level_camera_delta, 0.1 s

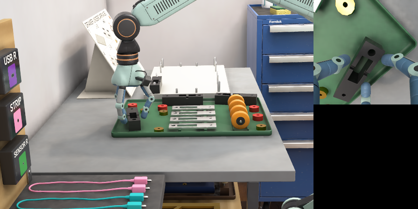R -93 440 1415, -1 100 0, -99 -1 -10, 58, tips 0 -37 146, 32 19 147, -32 19 147. Base. Camera 1238, -1 28 96, 100 4 0

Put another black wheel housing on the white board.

R500506500500500500501i500500500m500500500 B500500500
